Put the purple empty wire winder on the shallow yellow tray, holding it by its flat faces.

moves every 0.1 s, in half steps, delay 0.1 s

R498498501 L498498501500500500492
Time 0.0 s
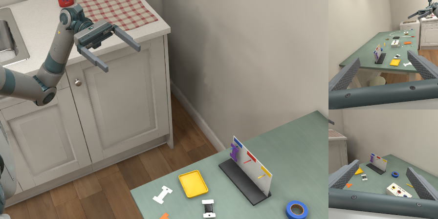C544 R518696344540520589591497460128e429739288 L459697511570517431429502429128e367756545

L507504493503498501500
L524512479511496502484
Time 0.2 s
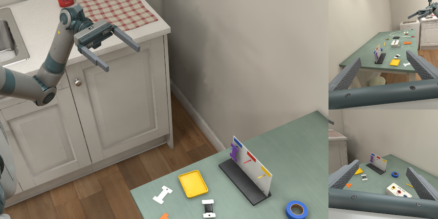C544 R518696344540520589591497460128e429739288 L460697511570518431429502429120e367756545

L548524460519494504500
L571534445527492508486
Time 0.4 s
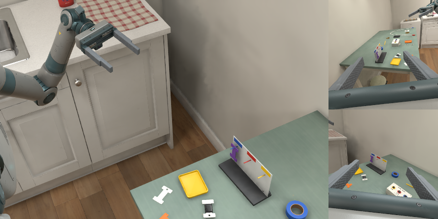C544 R518696344540520589591497460128e429739288 L463699508571522433430505428107e369755546

L586542435533490509500e580480494
R496498501 L592544429536488510486e592478486
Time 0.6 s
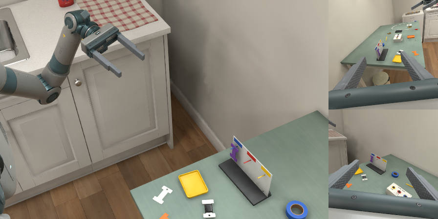C544 R518696344540520589591497460128e429739288 L470702503572529437432509427093e375753545

L592544429537488509500e599478479
L592544429537488509486e602474472
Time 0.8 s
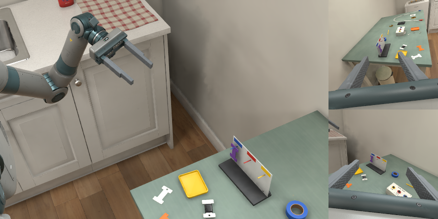C544 R518696344540520589591497460128e429739288 L478706496573537442434515426079e383752544

L593544430537488509500e606472465
L593544430537488509486e609470458
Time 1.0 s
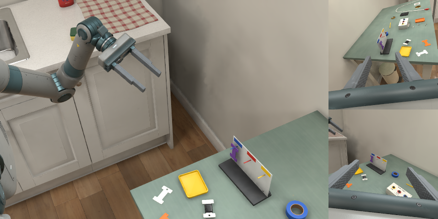C544 R518696344540520589591497460128e429739288 L486710491573545449436521426065e392750541

L593544430536488510500e608470449
L593542430538488510486
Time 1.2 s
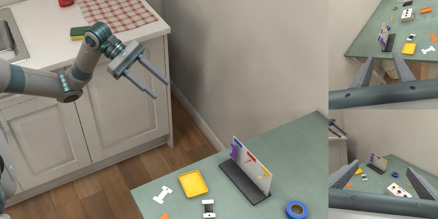C544 R518696344540520589591497460128e429739288 L494714485574552456437527427051e400747537

L593542430538488510500
L591542431538488510486
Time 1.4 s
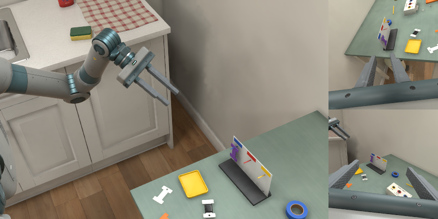C544 R518696344540520589591497460128e429739288 L502717479573558465439533428037e409744533

L592544433536488510500
L592544433534488508490
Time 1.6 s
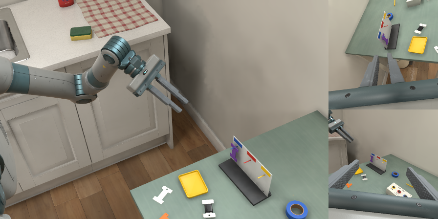C544 R518696344540520589591497460128e429739288 L508720474573563471440537429023e413743530

L594548439532490508500e579458435
L593554445529490507500e570448453
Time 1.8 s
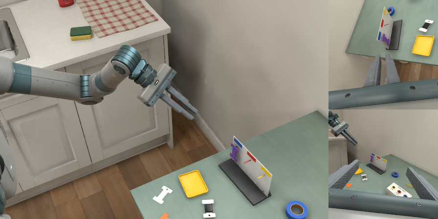C544 R518696344540520589591497460128e429739288 L518725467571568482441544432013e424737522

L586558459522492504500e553452472
R497496502 L573556473514494503500
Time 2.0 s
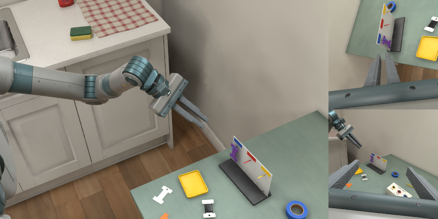C544 R518696344540520589591497460128e429739288 L526730463570570489442548434013e429733519

L556548486507498500500
L538536492503500501500
